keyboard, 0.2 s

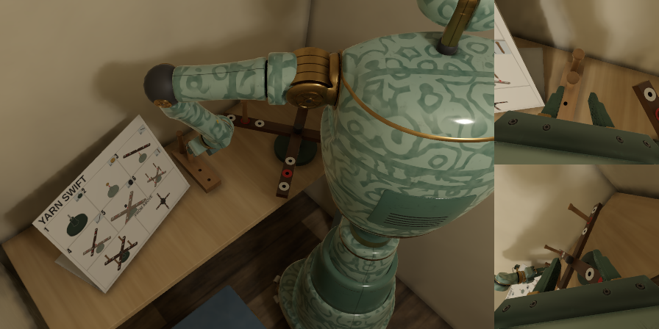R 345 1095 988, -75 23 62, 58 68 45, 62. L -151 1138 925, -37 82 43, 75 -1 66, 46. Base. Camera 1261, 0 80 60, 100 0 0

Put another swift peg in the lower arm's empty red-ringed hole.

L> a9 f1 s2
